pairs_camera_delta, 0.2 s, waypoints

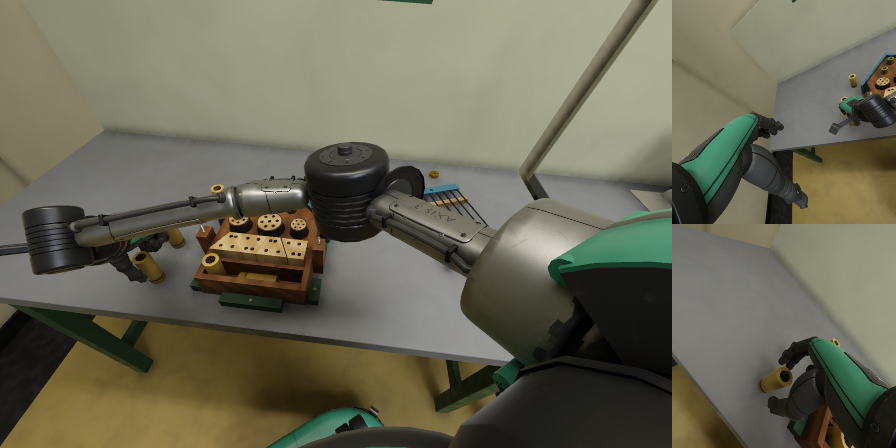R -362 70 509, -7 66 75, -23 -74 63, 52, tips 15 13 124, 24 80 125, 6 80 126, -10 41 64, -22 40 58. L -469 -8 125, -4 67 74, 31 71 -62, 96, tips 15 12 123, 21 -106 124, 4 -106 125, -13 -107 122, -28 -104 102. Base. Head -28 43. Camera 504, 4 -67 -74

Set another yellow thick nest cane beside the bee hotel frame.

R: grip=-1 thumb thumb_x=+0 thumb_y=+1 thumb_z=+0 index index_x=+0 index_y=+0 index_z=+0 middle middle_x=+0 middle_y=+0 middle_z=+0 ring ring_x=+0 ring_y=-1 ring_z=+2 little little_x=+0 little_y=+0 little_z=+0 | L: position x=+0 y=+0 z=+0 | base forward=+0 left=+0 turn_left=+0.0
